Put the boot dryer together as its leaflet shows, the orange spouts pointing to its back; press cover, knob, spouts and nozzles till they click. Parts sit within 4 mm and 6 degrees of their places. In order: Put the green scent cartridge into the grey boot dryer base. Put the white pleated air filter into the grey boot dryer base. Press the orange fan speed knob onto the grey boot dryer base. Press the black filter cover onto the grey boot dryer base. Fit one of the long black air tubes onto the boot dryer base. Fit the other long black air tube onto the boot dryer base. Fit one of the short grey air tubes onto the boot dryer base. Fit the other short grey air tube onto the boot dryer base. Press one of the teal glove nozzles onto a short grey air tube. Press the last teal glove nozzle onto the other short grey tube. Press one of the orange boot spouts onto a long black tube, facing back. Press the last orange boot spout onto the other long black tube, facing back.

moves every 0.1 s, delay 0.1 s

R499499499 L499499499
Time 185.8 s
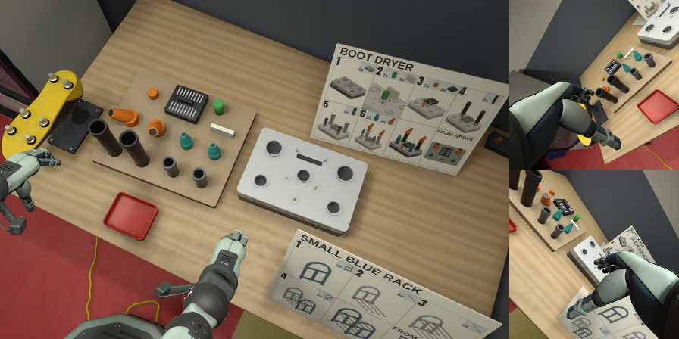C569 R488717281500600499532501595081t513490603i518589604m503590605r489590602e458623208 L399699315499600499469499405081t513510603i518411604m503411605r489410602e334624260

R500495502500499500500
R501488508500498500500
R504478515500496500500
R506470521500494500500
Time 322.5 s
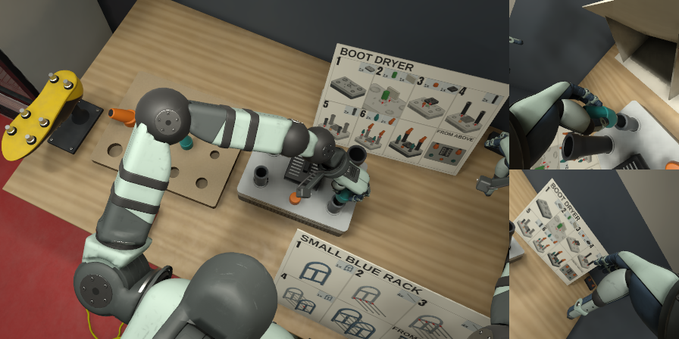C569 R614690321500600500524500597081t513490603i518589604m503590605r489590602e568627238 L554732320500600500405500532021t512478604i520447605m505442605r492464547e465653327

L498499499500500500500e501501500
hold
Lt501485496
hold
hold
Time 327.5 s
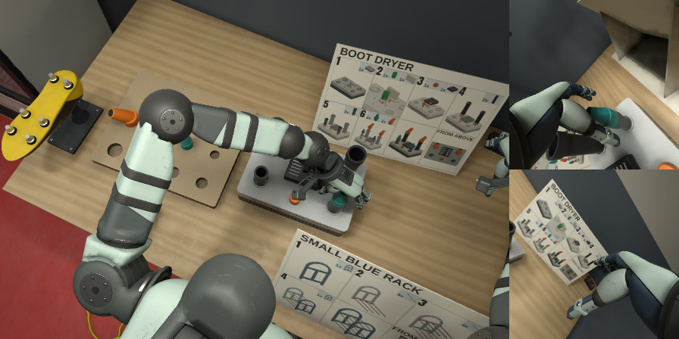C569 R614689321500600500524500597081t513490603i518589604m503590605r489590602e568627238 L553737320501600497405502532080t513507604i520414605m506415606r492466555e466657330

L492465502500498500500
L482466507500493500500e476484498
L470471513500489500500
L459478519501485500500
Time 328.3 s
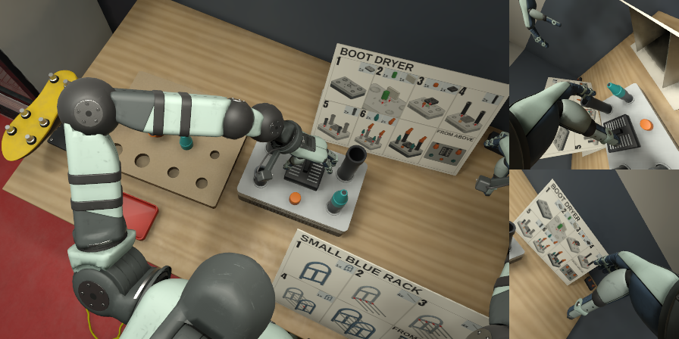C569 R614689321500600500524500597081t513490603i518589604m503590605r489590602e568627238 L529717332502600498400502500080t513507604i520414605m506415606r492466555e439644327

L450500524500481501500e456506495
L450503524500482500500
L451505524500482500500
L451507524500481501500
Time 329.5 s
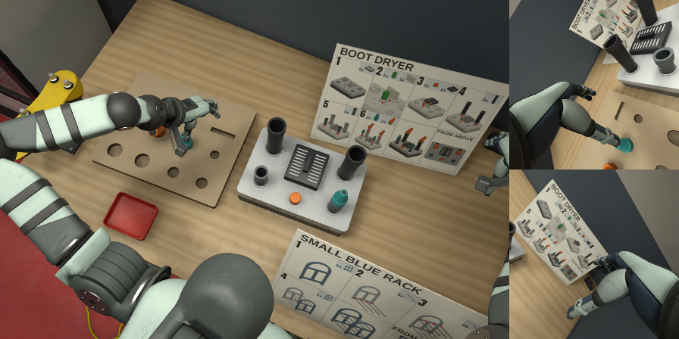C569 R614689321500600500524500597081t513490603i518589604m503590605r489590602e568627238 L469732363501600500431500428080t513507604i520414605m506415606r492466555e392662317

L469538515500488500500
L477542511500491500500
L485538507501494501500
L493529503501497501500
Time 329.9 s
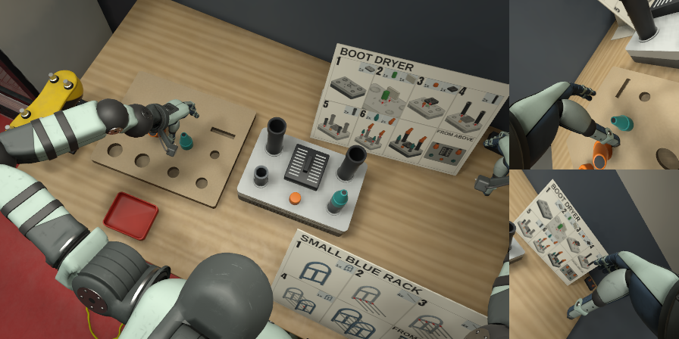C569 R614689321500600500524500597081t513490603i518589604m503590605r489590602e568627238 L457749369501600499443500418080t513507604i520414605m506415606r492466555e386674317

L498517500
hold
hold
hold
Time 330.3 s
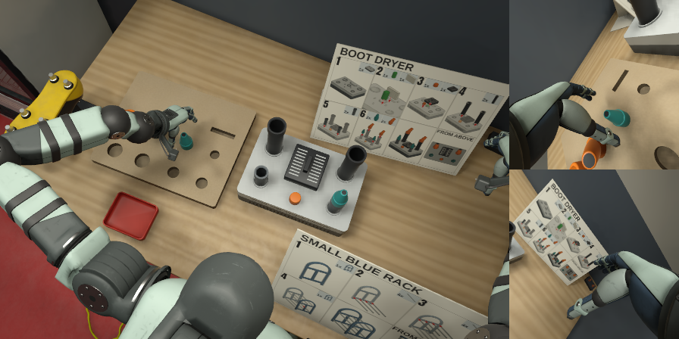C569 R614689321500600500524500597081t513490603i518589604m503590605r489590602e568627238 L455755370500600500445500417080t513507604i520414605m506415606r492466555e386676318

hold
hold
L502499499
hold
hold
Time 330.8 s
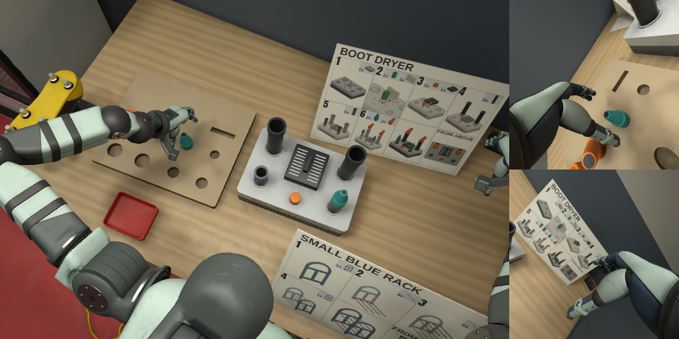C569 R614689321500600500524500597081t513490603i518589604m503590605r489590602e568627238 L456755370500600500445500417080t513507604i520414605m506415606r492466555e387676318

hold
L500505498t500496500i499504500m500502499
L500511498t500493500i499507500m500506499
L500515498t500490500i500510500m500509500
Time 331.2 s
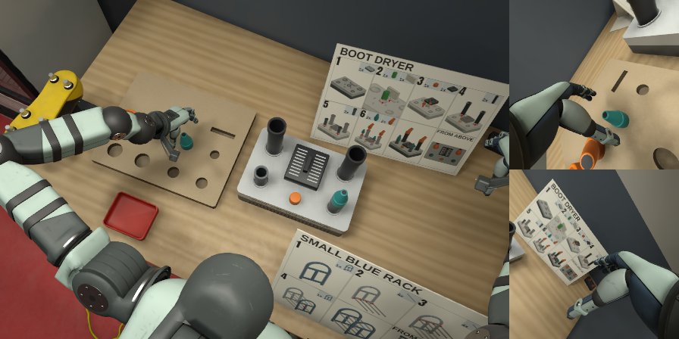C569 R614689321500600500524500597081t513490603i518589604m503590605r489590602e568627238 L456756370500600500445500417076t513505605i520417605m506416605r492466555e387676318

L501517499t500489500i500510500m500511500
L501518499t500489500i500511500m500511500
L500518499t500488500i500511500m500511500
L500516499t500488500i500511500m500511500
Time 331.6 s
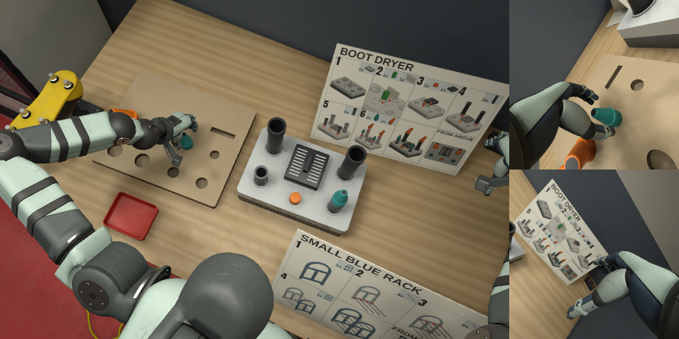C569 R614689321500600500524500597081t513490603i518589604m503590605r489590602e568627238 L456764369500600500445500417051t513492605i520429605m506428605r492466555e389677321

L500512499t500489500i500511500m500512500
L500506499t500490500i500512500m500512500
Lt500491500i500505500m500505500
Lt500500499i500505500m499500500
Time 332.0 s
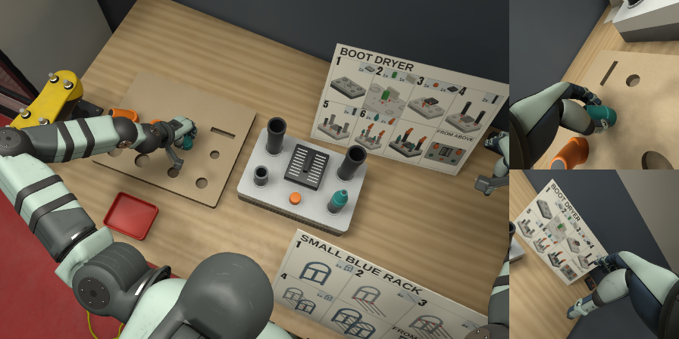C569 R614689321500600500524500597081t513490603i518589604m503590605r489590602e568627238 L456769370500600500445500417026t513481605i520443606m506441605r492466555e391678323

L499500498t501486496i499506498m499507497r500500499
Lt503473489i498514495m499515494r500500497
Lt503467486i498515494m500517493
Lt502474491i499512496m500514495
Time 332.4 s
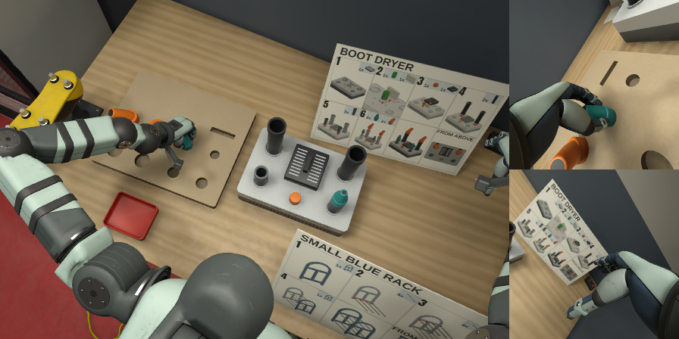C569 R614689321500600500524500597081t513490603i518589604m503590605r489590602e568627238 L456769369500600500445500417022t513478604i520446605m505441605r492466554e390679323

Lt502474490i498512496m500516494r500500498
L500498499t502475491r500500498
L500492499t502477492i498510497m500515494r500500498
L500484499t502479493i499509497r500500498
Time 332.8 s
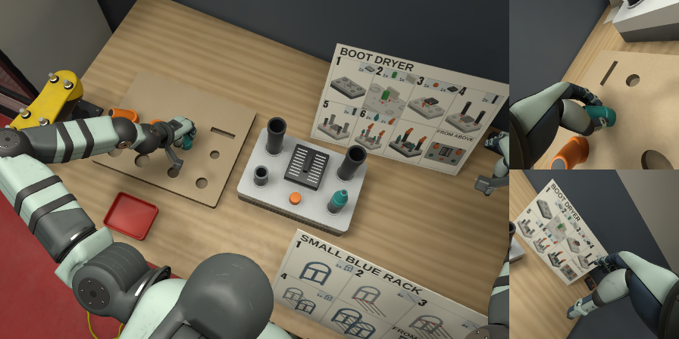C569 R614689321500600500524500597081t513490603i518589604m503590605r489590602e568627238 L456768369500600500445500417022t512478604i519446605m505441605r492466551e390679323

L502475498t502480494m500514495r500500498
L505469496t502481494i499508497m500513495r500499498
L512463491500502500500t502482495i499507498r500499498e500488496
L521461486500504500500
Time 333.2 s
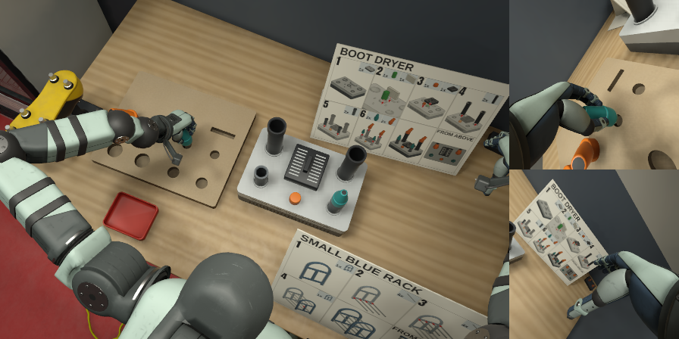C569 R614689321500600500524500597081t513490603i518589604m503590605r489590602e568627238 L458757369500600500444500417022t512478604i520446605m506441605r492465549e388676320

L528464482500504500500t502482495m499512496r500499499
L534468479500505500500r500499499
L537472477500506500500t502483495i498506498
L538476476500506500500t503482494i498507498m500512495
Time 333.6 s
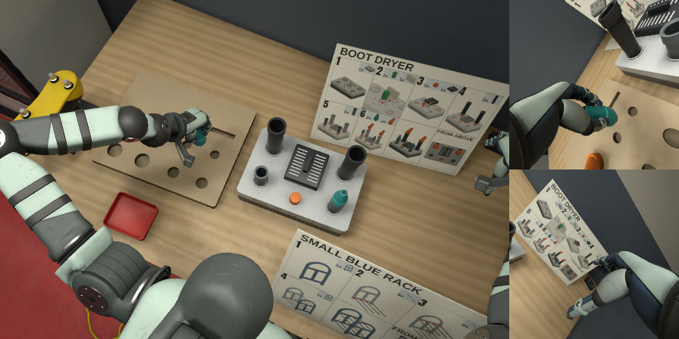C569 R614689321500600500524500597081t513490603i518589604m503590605r489590602e568627238 L470743361501600500439501421022t512478604i520446605m505441606r492464547e393666321

L539479475500506500500
L540482475500506500500t502482495
L541484474500506500500t502481494m499513495
L541486474500506500500t502478492i499509497m499514494e540480505
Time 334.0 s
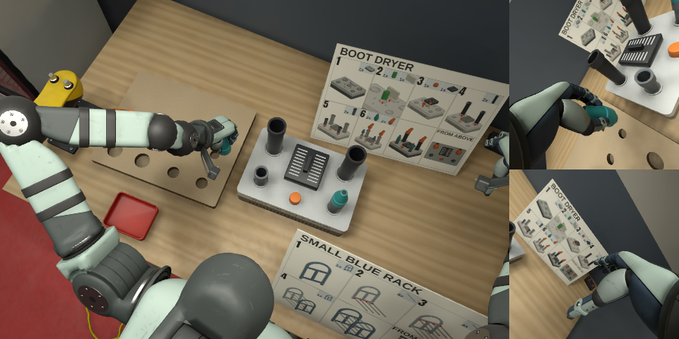C569 R614689321500600500524500597081t513490603i518589604m503590605r489590602e568627238 L487735351500600500432500427022t513478604i520446605m506442605r492464547e408653324

L539490475500506500500t502480494m499513495
L535493477500506499500t502477492i499510497m500514494
L526498483500504499500t502479493i499508497
L517502489500503500500t501482494i499507498m500512495
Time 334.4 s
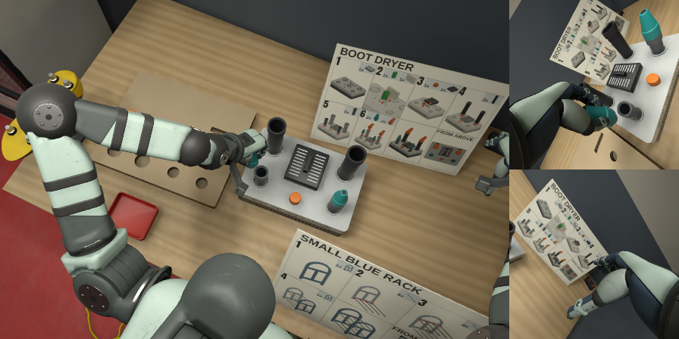C569 R614690321500600500524500597081t513490603i518589604m503590605r489590602e568627238 L503731341500600500426500433021t513478604i520447605m505442605r492464547e424645325

L508502495i498506498
Lt501483495
L498499499500500499500
L498499499
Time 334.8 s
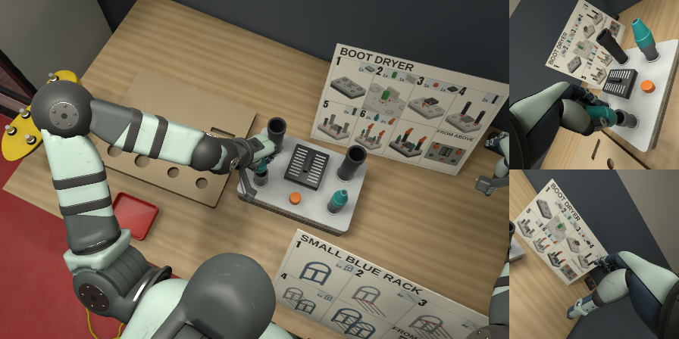C569 R614689321500600500524500597081t513490603i518589604m503590605r489590602e568627238 L506732339500600500425500434022t513478604i519446605m505442605r492464547e430644325

hold
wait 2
Lt501481494
L498500500
hold
